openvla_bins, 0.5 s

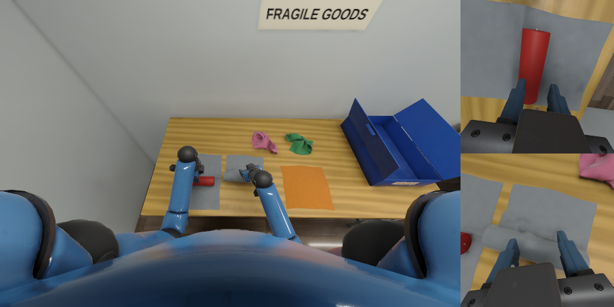R 89 88 827, -17 -7 98, 94 -32 14, 60. L -171 123 805, 0 53 85, -4 85 -53, 36. Base. Head 0 58. Camera 866, 0 -53 -85

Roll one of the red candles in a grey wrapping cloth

122 143 125 164 147 179 163 98 155 117 126 127 126 97 128 128 128 128 128
